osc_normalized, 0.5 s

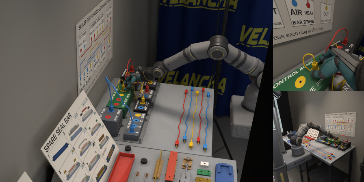R 713 -30 83, 62 36 -70, 48 -88 -4, 15, tips 13 20 105, 12 59 105, 6 37 62. Base. Camera 341 1757 969, 15 -88 -44, -98 -19 3

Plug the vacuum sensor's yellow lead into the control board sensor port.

[-0.001, 0.002, 0.015, -0.015, 0.015, -0.012, 0.63, -0.001, 0.012, 0.000, 0.002, -0.021, 0.003, 0.000, 0.000, 0.000, 0.000, 0.000, 0.000]
